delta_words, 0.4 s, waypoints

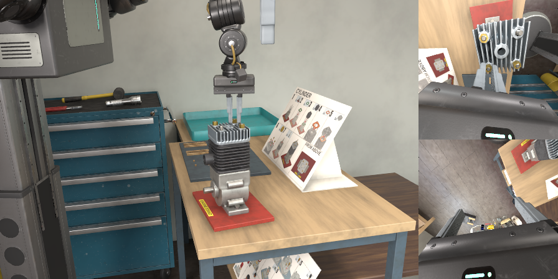R 98 21 680, 0 100 0, 12 0 99, 110. L 63 256 1056, 0 100 1, -100 0 8, 12. Base. Camera 518, -1 29 96, 100 4 0

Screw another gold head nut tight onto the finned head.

R right 0 L right 1 near 2 cw 51 close 3 B500500500
